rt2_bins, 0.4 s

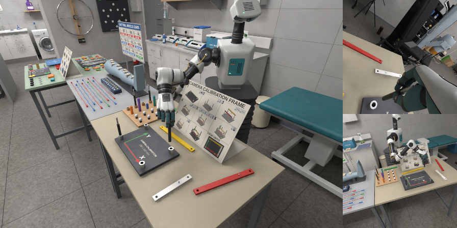R 530 -373 993, 11 -3 -99, 98 20 10, 4, tips 17 40 124, 22 59 123, 4 59 122, -10 40 66, -21 39 60. Base. Camera 1226 -295 1466, -85 -8 -52, -8 100 -4

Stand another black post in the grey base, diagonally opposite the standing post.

0 128 128 114 134 139 125 255 128 128 128 128 128 128 128 128 128 128 128 128 128 128 128 128 128 128
